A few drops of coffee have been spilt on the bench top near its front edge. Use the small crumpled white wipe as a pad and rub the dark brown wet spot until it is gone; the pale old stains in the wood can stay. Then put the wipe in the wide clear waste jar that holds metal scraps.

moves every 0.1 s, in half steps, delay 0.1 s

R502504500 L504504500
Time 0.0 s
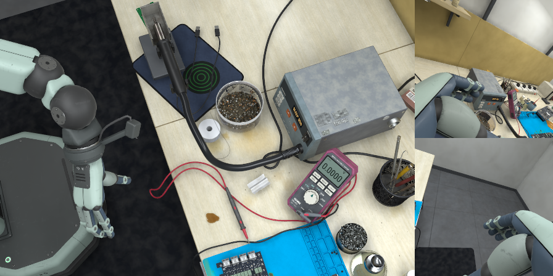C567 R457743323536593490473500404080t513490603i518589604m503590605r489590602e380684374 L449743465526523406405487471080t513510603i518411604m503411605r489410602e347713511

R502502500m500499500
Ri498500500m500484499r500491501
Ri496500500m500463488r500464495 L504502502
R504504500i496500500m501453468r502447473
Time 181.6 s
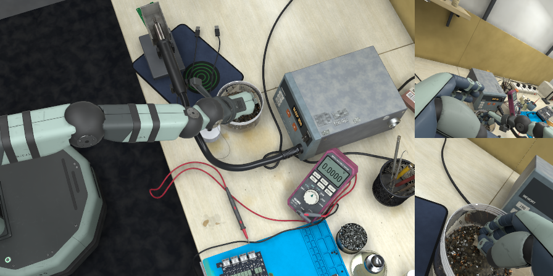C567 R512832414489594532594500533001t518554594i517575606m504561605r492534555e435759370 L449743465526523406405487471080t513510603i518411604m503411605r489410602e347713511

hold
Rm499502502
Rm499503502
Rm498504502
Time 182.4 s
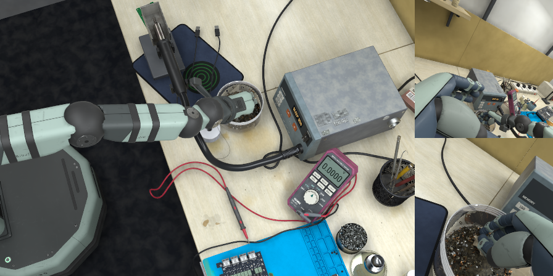C567 R512832414489594532594499533001t518554594i517575606m503561606r492534555e435759370 L449743465526523406405487471080t513510603i518411604m503411605r489410602e347713511

Rm502505500
Rm500509500
Rm499512501
Rm497514501
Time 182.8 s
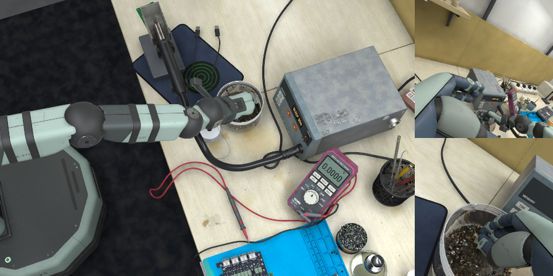C567 R512832414489594532594500533003t518554594i517575606m504566605r492534555e435759370 L449743465526523406405487471080t513510603i518411604m503411605r489410602e347713511

Rm496514501
Rm495514500
Rm496512500
Rm498507500
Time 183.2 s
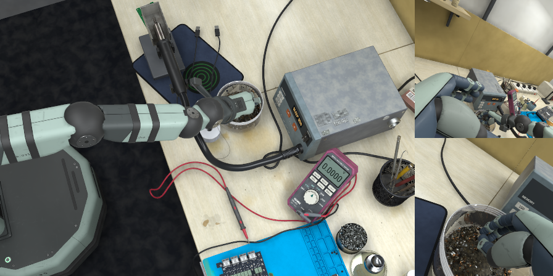C567 R512832414489594532594499533010t518554594i517575606m500579605r492534555e435759370 L449743465526523406405487471080t513510603i518411604m503411605r489410602e347713511

Rm502499501
hold
hold
hold
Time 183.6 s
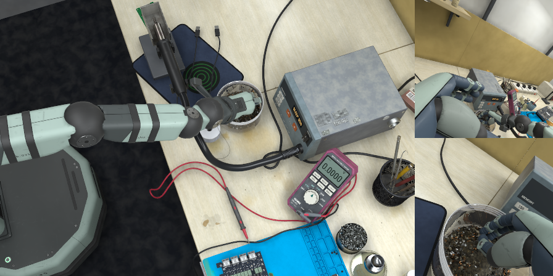C567 R512832414490594532594499533010t518554594i517575606m502580606r492534555e435759370 L449743465526523406405487471080t513510603i518411604m503411605r489410602e347713511

R502510502
hold
Rm501499501
hold
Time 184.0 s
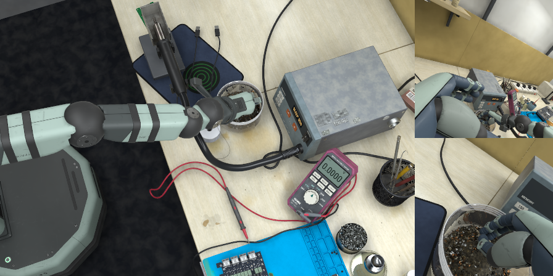C567 R512832414490594532594499533010t518554594i517575606m502580606r492534555e435759370 L449743465526523406405487471080t513510603i518411604m503411605r489410602e347713511

R502504502
R502498502
R502492500
R502488498m501500500
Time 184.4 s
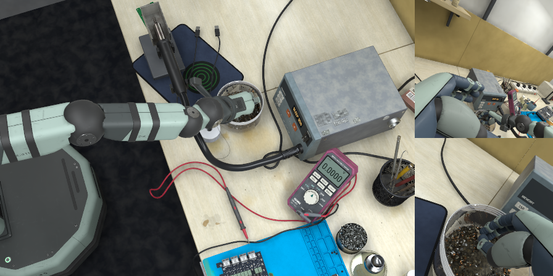C567 R512831414489594532594500533010t518554594i517575606m503579607r492534555e435758370 L449743465526523406405487471080t513510603i518411604m503411605r489410602e347713511

hold
R504500500
R504504502
hold
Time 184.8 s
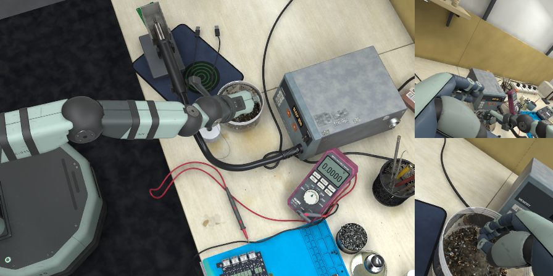C567 R511829414489594532594500533010t518554594i517575606m504579607r492534555e435755371 L449743465526523406405487471080t513510603i518411604m503411605r489410602e347713511

hold
Rt498490506i500493500m499497499
Rt495475511i500487500m499486499
Rt496477509i500488500
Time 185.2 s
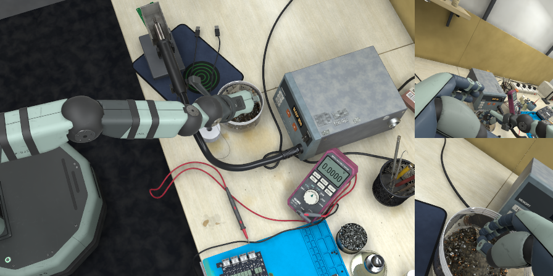C567 R511829414489594532594500533012t517549597i517571606m503577606r492534555e435754371 L449743465526523406405487471080t513510603i518411604m503411605r489410602e347713511

Rt497479505m500489499
hold
hold
Rt500498500m500499500
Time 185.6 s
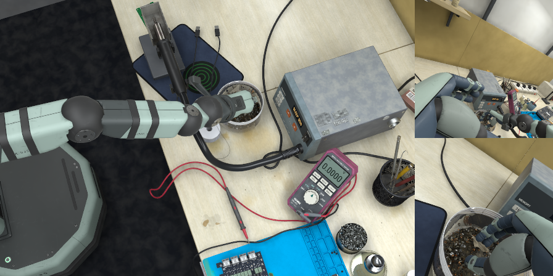C567 R511829414489594532594500533025t513525605i517562606m503564605r492534555e435754371 L449743465526523406405487471080t513510603i518411604m503411605r489410602e347713511

hold
hold
R506504500490502496500
R508504500478504492500
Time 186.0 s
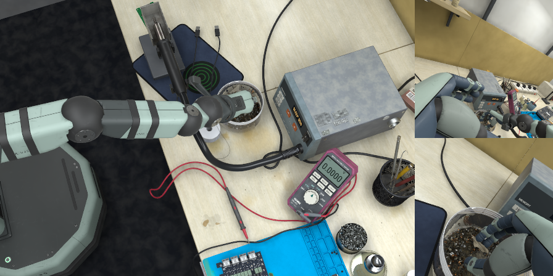C567 R511830414489594531594500533025t513524605i517562606m503564605r492534555e435754371 L449743465526523406405487471080t513510603i518411604m503411605r489410602e347713511

R506502502472504490500
R506504500472504490500
R508506500474502490500
R508506500474502490500
